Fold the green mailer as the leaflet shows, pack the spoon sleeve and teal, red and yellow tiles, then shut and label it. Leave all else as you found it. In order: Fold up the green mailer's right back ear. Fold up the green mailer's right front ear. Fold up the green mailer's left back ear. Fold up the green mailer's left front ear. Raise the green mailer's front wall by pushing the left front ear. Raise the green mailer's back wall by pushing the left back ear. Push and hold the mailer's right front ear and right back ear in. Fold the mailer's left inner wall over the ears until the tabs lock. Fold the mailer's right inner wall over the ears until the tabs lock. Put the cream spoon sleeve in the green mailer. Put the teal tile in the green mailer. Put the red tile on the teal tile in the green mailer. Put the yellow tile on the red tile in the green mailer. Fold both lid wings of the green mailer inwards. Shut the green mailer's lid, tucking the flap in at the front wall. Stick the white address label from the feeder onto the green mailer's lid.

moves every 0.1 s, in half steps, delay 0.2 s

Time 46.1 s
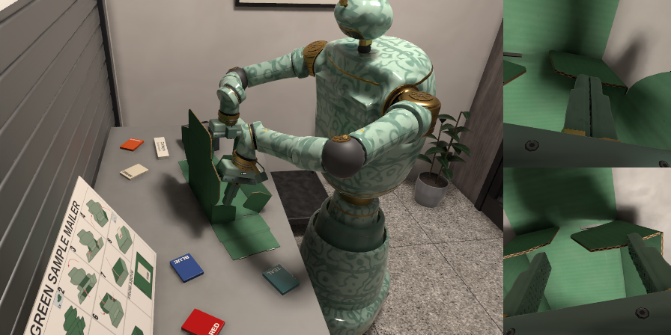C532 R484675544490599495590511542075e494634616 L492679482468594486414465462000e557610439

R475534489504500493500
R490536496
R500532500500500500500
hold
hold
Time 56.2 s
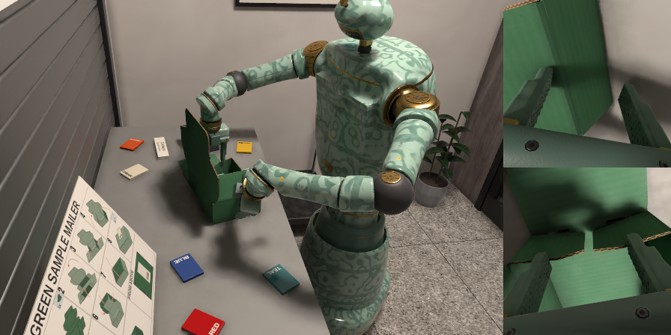C532 R475679539499600499591501542074e493635608 L502678481475581553492552415066e579620424

L480518531436506512500
L486522508425510518500
L490518493422514518500
L492510486425518515500
L492496483438524508500
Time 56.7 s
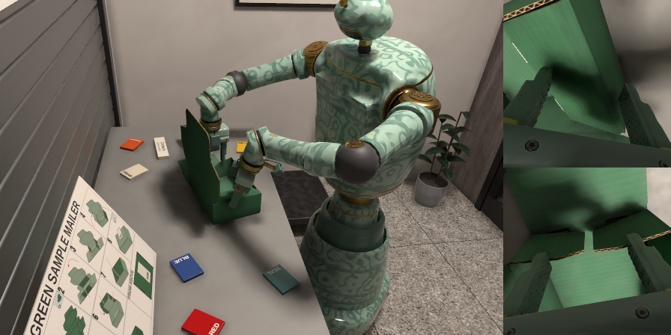C532 R475679539499600499591501542074e493635608 L497680490468594509484504401066e561609435

L492484486449534503500
L484484499458556491500
L477492514460576480500
L473504521463586472500
L474518523469582469500
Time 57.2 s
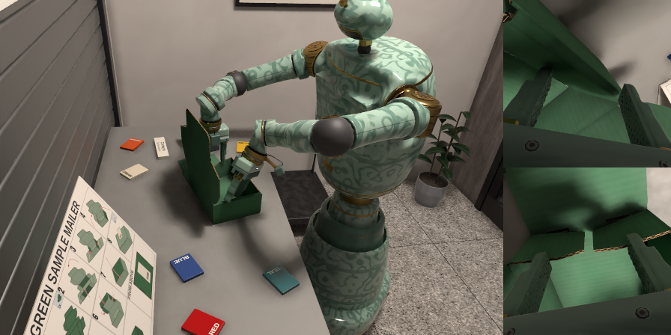C532 R475679539499600499591501542074e493635608 L495678488458586472459455421066e551601447

L486540520487554467500
L497556517506522466500
L506560514514502466500
L510554510516498470500
L511536503511498480500
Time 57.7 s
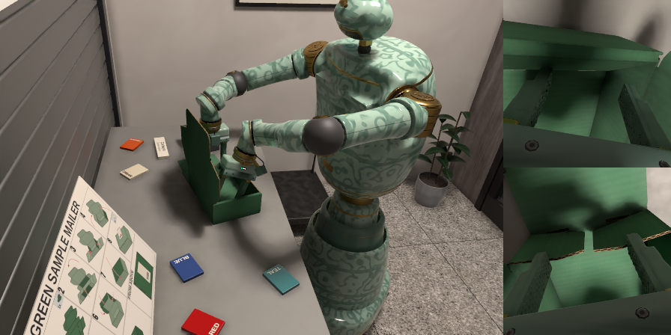C532 R475679539499600499591501542074e493635608 L491684493469592478415462464066e547606453

L510518493504500490500
L509506483501500496500
L509504477
L511504466
L514506463
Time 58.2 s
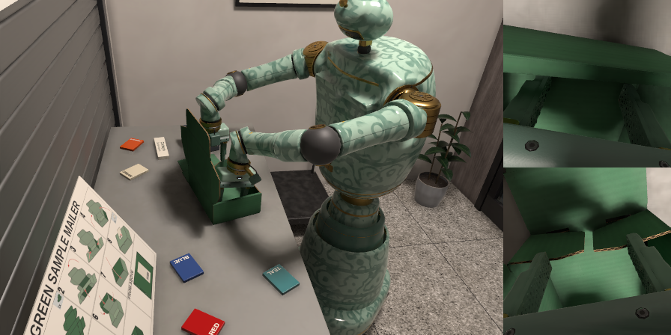C532 R475679539499600499591501542074e493635608 L493692494484598486410479461066e547611453

L509506475
hold
L500502492
hold
hold
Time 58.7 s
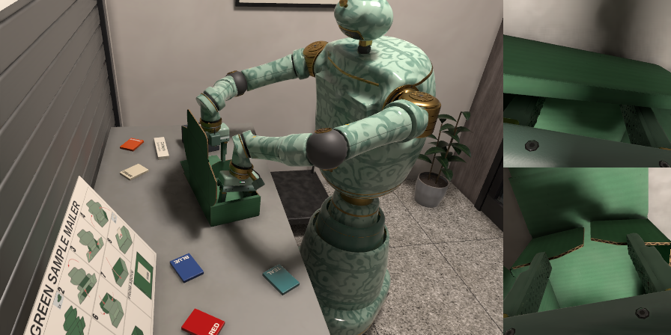C532 R475679539499600499591501542074e493635608 L495692489484598487411480460066e549611449

hold
R499526507 L500504489
L503504486
L503504486
L500502486
L500502486
L501502487
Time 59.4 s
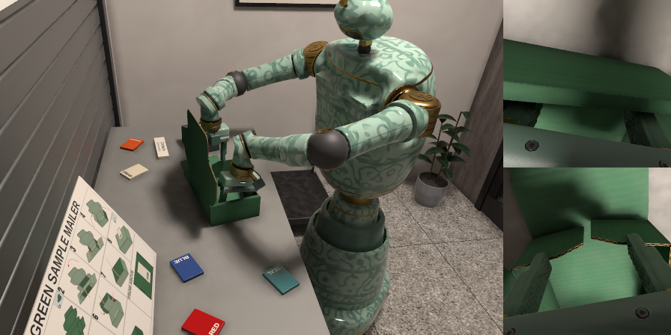C532 R475679540499600499591501542074e493635608 L496692489484598487410480460066e550611448

L501502490497500500500
R500526506
hold
L499502490499498499460
L499502490499498499460
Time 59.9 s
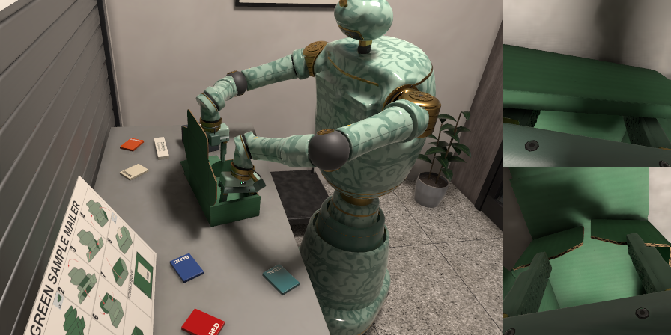C532 R475679540499600499591501542074e493635609 L496692488483598486410479461066e550611447

L497502489497500500460
L490496487496502507474
L480490483493504516500e506488492
L476484482490504524500e506484492
L476482482487502527500
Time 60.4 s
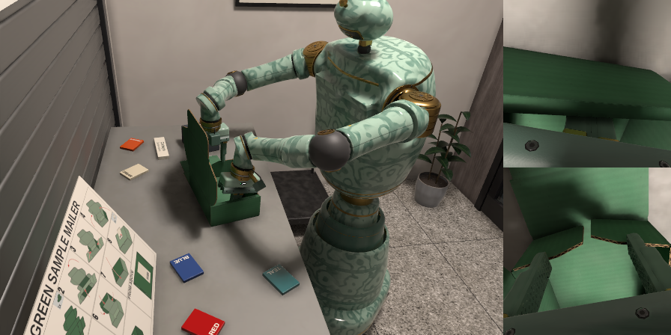C532 R475679540499600499591501542074e493635609 L495692487482597486410478462000e551611447

L479492484489500523500
L480500486491500517500
R500520503 L487508490496500510500
R500514503 L490512493
R499508504 L496514496
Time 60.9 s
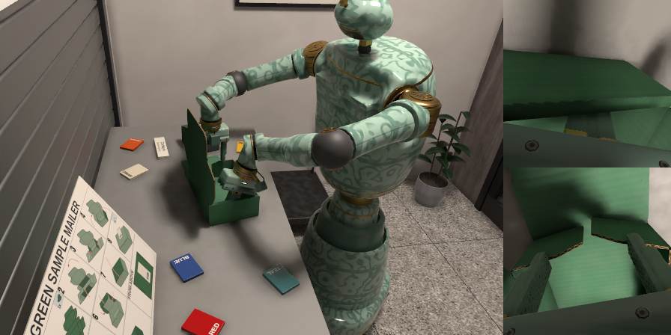C532 R475679540499600499591501542075e493635609 L491689484463591480416458466000e552609446

R499504504 L497516497
R500502503 L499518496
L499520496
L497522497
L497524497
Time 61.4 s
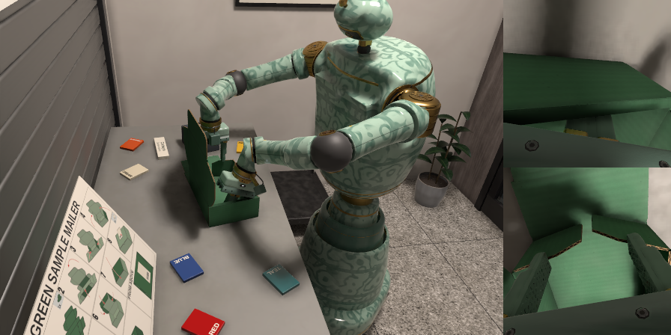C532 R475678540499600500591501542075e493634609 L490691484463591480416458466000e552611446

L496524496
hold
hold
hold
R501498496 L487510493497502511500
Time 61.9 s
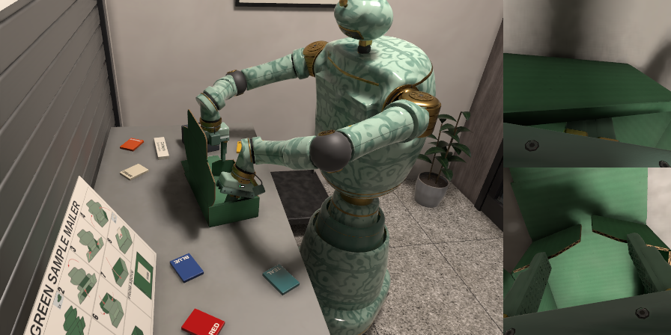C532 R475678540499600500591501542075e493634609 L490692484466592480414461466000e551611446

R503490492 L482500490497506511500
R501480493 L480488491
R500472497500502500500 L487480501
R497474506500516500500 L500480514506500500500
R494484511500530500500 L510492521513500487500
